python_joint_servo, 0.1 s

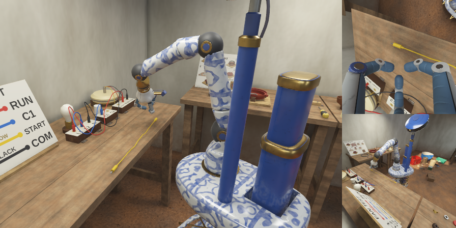R joints -23 10 -3 111 -35 58 -63, 494 31 91, 27 -42 -87, -13 87 -47, 23, tips 0 -19 133, 17 10 133, -17 10 132. Torso joints 358. Base. Camera -370 763 542, 64 -66 -39, -71 -70 3
arm.servo_j([-0.398, 0.177, -0.044, 1.932, -0.608, 1.006, -1.094])
arm.gripper.move(0.023)
arm.move_thumb(0.000, -0.019, 0.133)
arm.move_index(0.017, 0.010, 0.133)
arm.move_middle(-0.017, 0.010, 0.132)
torso.move(0.358)
base.move(0.000, 0.000, 0.000)

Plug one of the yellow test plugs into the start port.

arm.servo_j([-0.412, 0.223, -0.043, 1.984, -0.730, 1.005, -1.156])
arm.move_index(0.017, 0.010, 0.132)
arm.move_middle(-0.017, 0.010, 0.133)
